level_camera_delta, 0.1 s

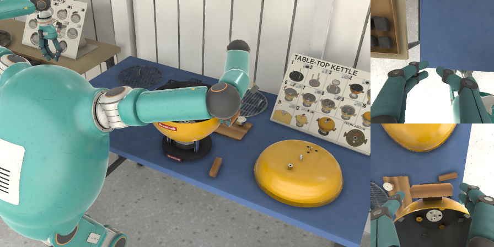R 163 773 1181, -1 100 0, -49 -1 -87, 109, tips 0 -65 145, 12 62 147, -12 62 147. L -566 736 1561, 1 100 0, 87 -1 -49, 14, tips 0 16 145, 12 -15 146, -12 -15 146. Base. Camera 987, 0 57 82, 100 1 0

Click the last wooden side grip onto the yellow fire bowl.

R500477492502498503507t500496500i500505500m500504500 L500500500500500500501t500500500i500500500m500500500 B500500500
